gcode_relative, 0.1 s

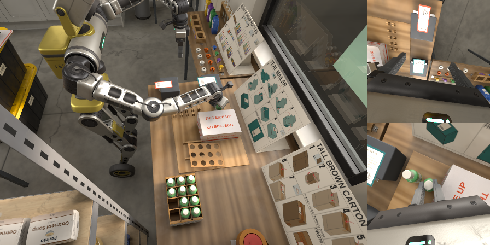R 665 -130 103, 38 32 -87, 65 -76 0, 21. L 455 97 294, 0 0 -100, 0 100 0, 110. Base. Camera 388 -794 948, 7 54 -84, 100 -7 4

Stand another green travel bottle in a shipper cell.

T1 G91 G1 X0.7 Y0.5 Z9.0 A0.0 B0.0 C0.0 S14.7
